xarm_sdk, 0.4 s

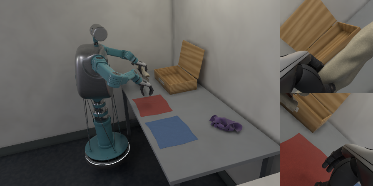R 409 -287 113, 0 0 -100, 100 1 0, 36, tips 15 21 124, 21 72 126, 4 72 126. L 457 39 168, 5 1 -100, -99 -13 -5, 6, tips 15 -34 123, 21 -54 125, 4 -55 125. Base. Camera 92 -1948 963, 14 89 -44, 98 -20 -8
right.set_servo_cartesian([409.4, -287.0, 113.0, -179.8, 0.0, 90.5])
right.set_gripper_position(323)
right.move_thumb(15.2, 20.9, 124.4)
right.move_index(21.1, 72.3, 125.6)
right.move_middle(4.1, 72.4, 125.6)
left.set_servo_cartesian([456.9, 38.6, 167.6, -176.9, 0.1, -82.7])
left.set_gripper_position(52)
left.move_thumb(15.4, -33.8, 123.2)
left.move_index(21.0, -54.1, 124.7)
left.move_middle(4.3, -55.2, 124.6)
base.move(0.0, 0.0, 0.0)

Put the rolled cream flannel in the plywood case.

right.set_servo_cartesian([409.2, -286.9, 113.1, -179.8, 0.0, 90.5])
right.move_thumb(15.4, 21.3, 124.4)
right.move_index(21.0, 71.9, 125.6)
right.move_middle(4.1, 72.0, 125.5)
left.set_servo_cartesian([456.6, 38.6, 168.3, -176.9, 0.1, -82.7])
left.set_gripper_position(0)
left.move_thumb(16.6, -44.5, 119.8)
left.move_index(20.6, -46.7, 122.1)
left.move_middle(4.5, -51.6, 122.8)
base.move(4.9, -6.8, -0.7)
